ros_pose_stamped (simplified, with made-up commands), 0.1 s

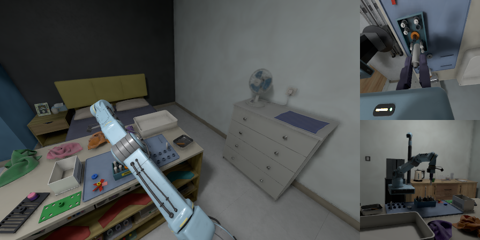R 721 192 264, 0 1 -100, 100 -2 0, 15. Base. Camera 18 138 729, 74 -44 -50, -51 -86 0
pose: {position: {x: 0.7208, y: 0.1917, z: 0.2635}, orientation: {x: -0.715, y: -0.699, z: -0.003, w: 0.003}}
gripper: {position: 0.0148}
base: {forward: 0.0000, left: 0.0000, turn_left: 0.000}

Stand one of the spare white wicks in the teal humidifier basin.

pose: {position: {x: 0.7208, y: 0.1917, z: 0.2595}, orientation: {x: -0.715, y: -0.699, z: -0.003, w: 0.003}}
gripper: {position: 0.0100}
base: {forward: 0.0000, left: 0.0002, turn_left: 0.000}
